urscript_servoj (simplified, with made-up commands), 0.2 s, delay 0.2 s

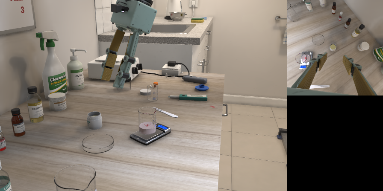R joints -8 52 90 35 23 105, 979 203 149, 28 26 -92, 78 -62 6, 73. Torso joints 167. Camera 639 1022 404, 26 -90 -34, -96 -27 -1
servoj([-0.1331, 0.9112, 1.5778, 0.6132, 0.3951, 1.8275])
rq_move(150)
set_torso([0.167])

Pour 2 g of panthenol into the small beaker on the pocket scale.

servoj([-0.1304, 1.0036, 1.5434, 1.1647, 0.4239, 1.2981])
